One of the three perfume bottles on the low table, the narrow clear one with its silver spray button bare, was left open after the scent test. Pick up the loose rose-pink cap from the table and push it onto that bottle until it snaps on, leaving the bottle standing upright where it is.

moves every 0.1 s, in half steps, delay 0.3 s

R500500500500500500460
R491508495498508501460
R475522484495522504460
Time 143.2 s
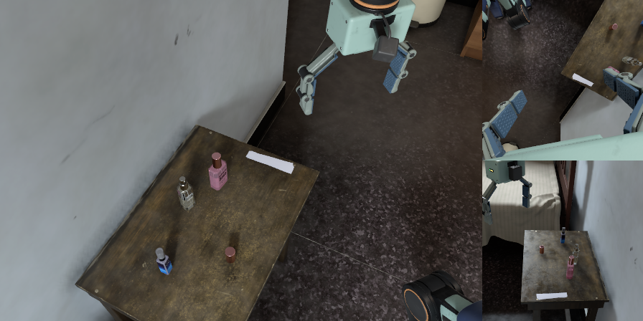C554 R540625377500600499405500469138e605512338

R455538469492538503460
R438552457489552506460
R429558452488560507460
R426560451486564508470
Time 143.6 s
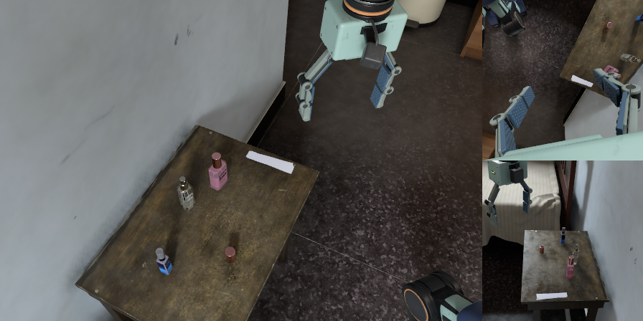C554 R536628375499600497402498480107e603513339

R425562450486564508500
R426562451486564508500
R426560451487564510500
R425560450487564510500
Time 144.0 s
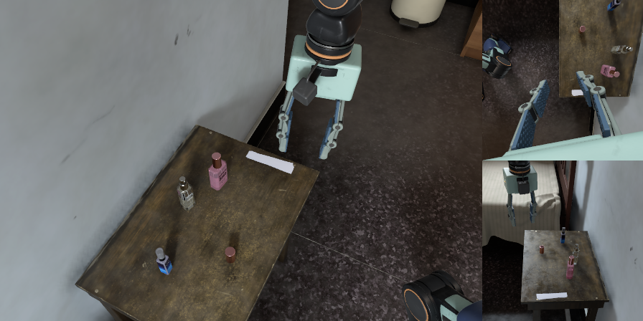C554 R521641365492599490404494526055e592520339

R426562451487564510500
R428566454487564510500
R439562461489558509500
R448558467489550509500
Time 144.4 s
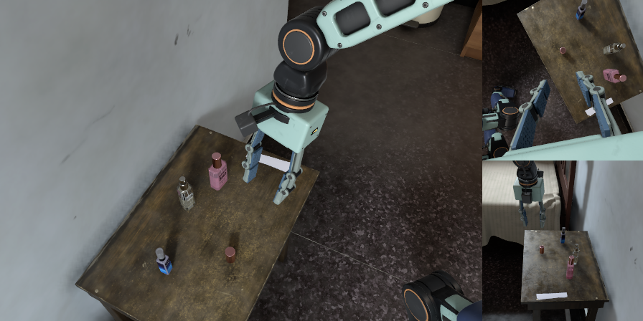C554 R504654354481597487427495568055e581529337

R463546476492538506500
R475534484494528505500
R487518493498516504500
hold
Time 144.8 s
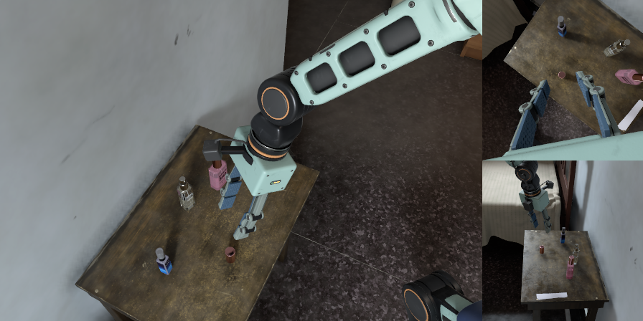C554 R492668346471595489461499592055e572539332

hold
R500500500
hold
R500510500
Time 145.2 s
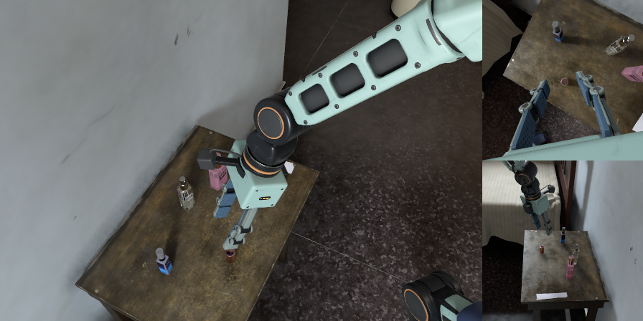C554 R489671344468594490471500596055e569542330

R502526499
R502548499
R502566496
R503574498
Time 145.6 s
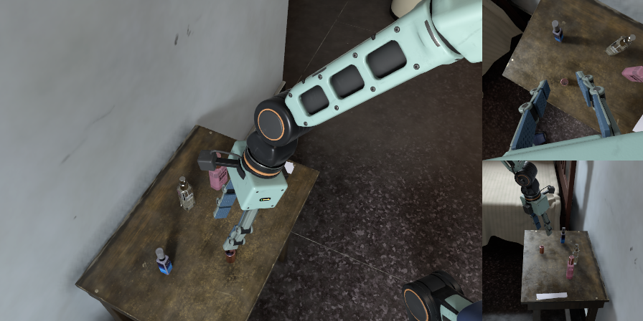C554 R489673344468594491470500596055e569543330

R502572499
R502564499
R502550499
R500538500
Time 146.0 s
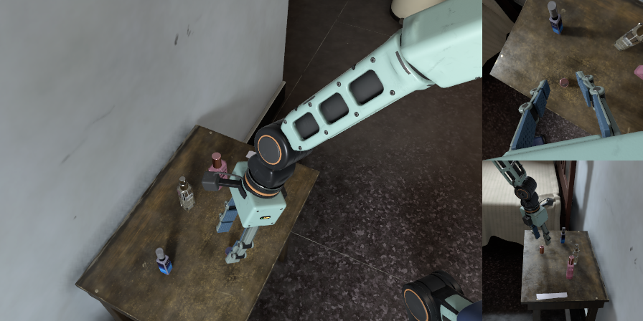C554 R490687344468594490470500596055e565551333

R500526500
R500514500
hold
hold
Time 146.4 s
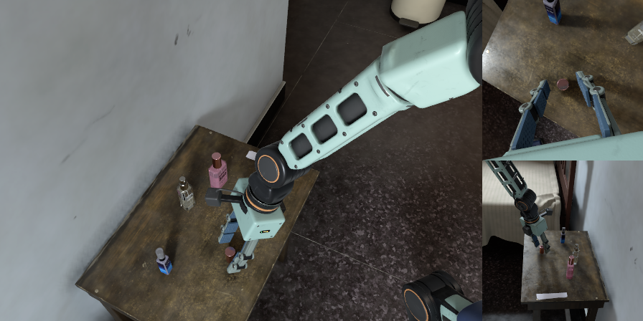C554 R490697344468594490470500595055e562560336

R499500498500500500460
R499500498500500500460
R500500500500500500460
R500500500500500500460
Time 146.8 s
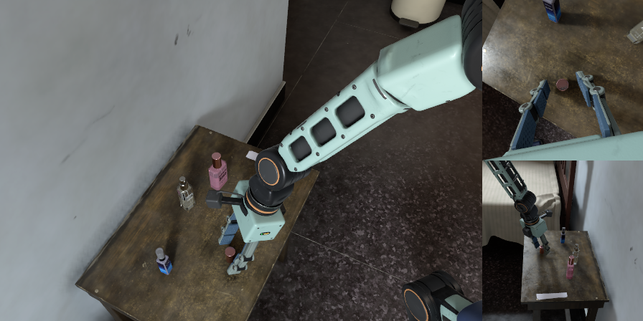C554 R490699344468594490470500596055e562561337

R500500500500500500466
hold
hold
R500484503
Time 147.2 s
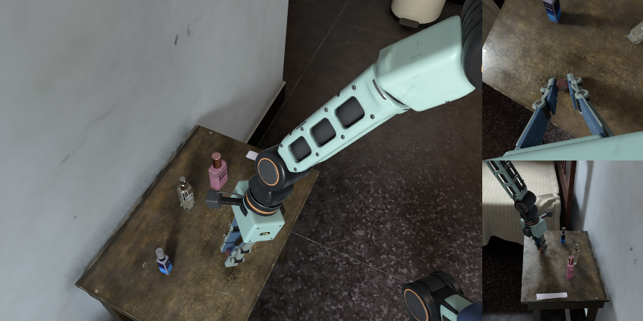C554 R490699344468594490470500596021e562561337

R498462504
R491436517
R482418535
R474416554
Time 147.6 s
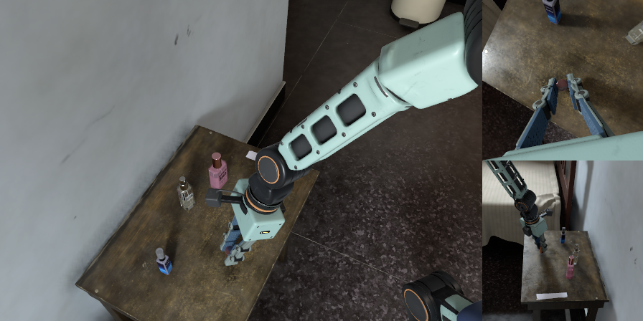C554 R490696344468594491470500596020e562560337

R466424570
R460438582
R457452587
R459470583
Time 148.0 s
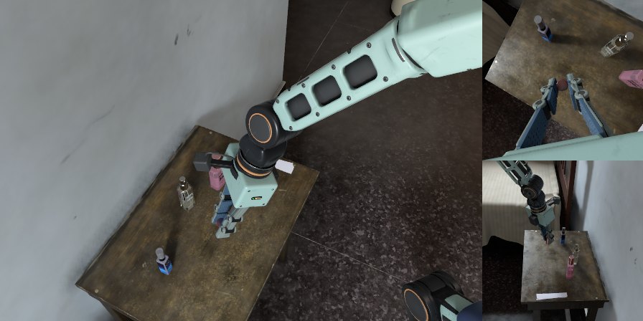C554 R485679353468594490470500595020e565552335

R461482577
R469490560
R478498543
R487500526
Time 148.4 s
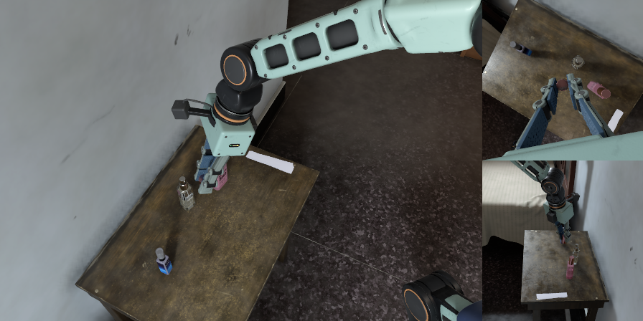C554 R476670371469595490470500595020e565557341

hold
hold
hold
R484498492
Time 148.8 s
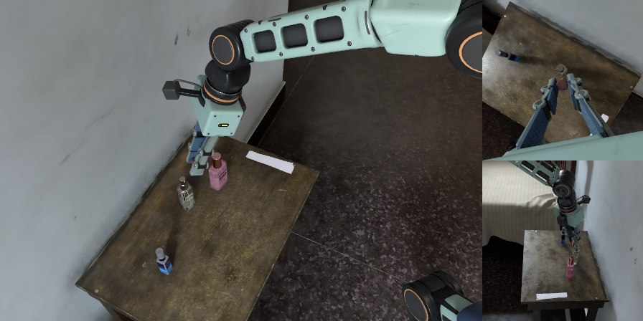C554 R472669379468594490470500595020e563565347

R470498488
R469502486
R470504488
R480510490
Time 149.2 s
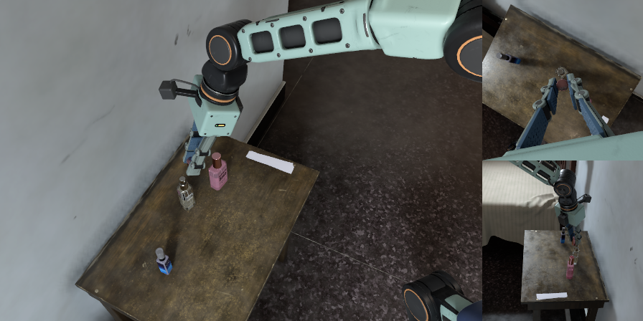C554 R470669378468594490470500595020e563566347

R489518496
R497520500
R500520500
R500516500
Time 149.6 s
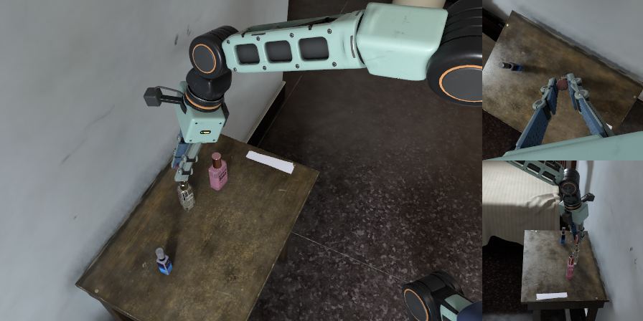C554 R465671376468594490470500595020e561574346

R498512501
hold
hold
hold
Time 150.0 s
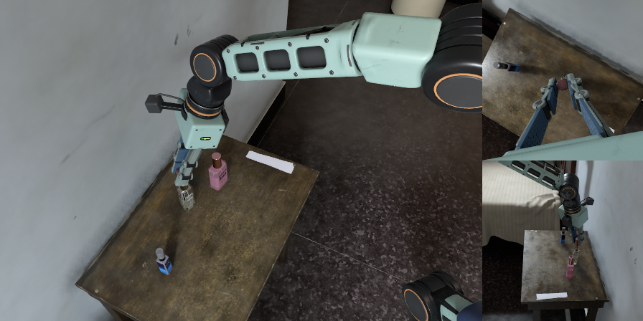C554 R465674376468594490470500595020e561577346

hold
R501502502
R503504500
R503506500
R500506500
R500506500
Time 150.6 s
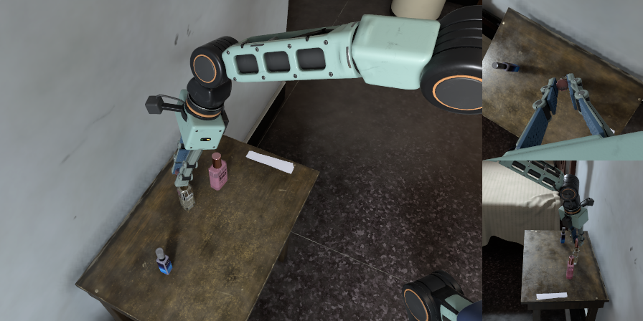C554 R465675376468594490470500595020e560578346

R500506500
R500504500
R500506500
R500508500
